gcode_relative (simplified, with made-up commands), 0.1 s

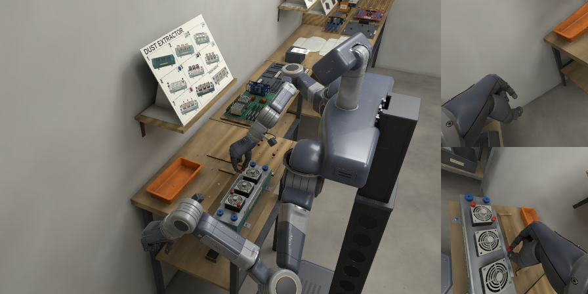R 374 -16 116, 0 -1 -100, 71 71 -1, 0, tips 15 36 124, 16 58 125, 7 45 63, -10 43 56, -22 42 51. L 418 465 153, -1 0 -100, -100 1 1, 11, tips 15 -29 125, 15 -65 126, 7 -44 74, -10 -40 66, -21 -39 60. Base. Camera -69 1030 1064, 36 -72 -59, -90 -45 -1

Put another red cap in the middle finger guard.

T1 G91 G1 X-3.6 Y4.2 Z-4.1 A-0.2 B-0.1 C0.5 S0.0
T1 M100 (thumb) 0.7 -1.7 0.7
T2 G91 G1 X0.0 Y0.0 Z0.0 A0.0 B0.0 C0.0 S10.2
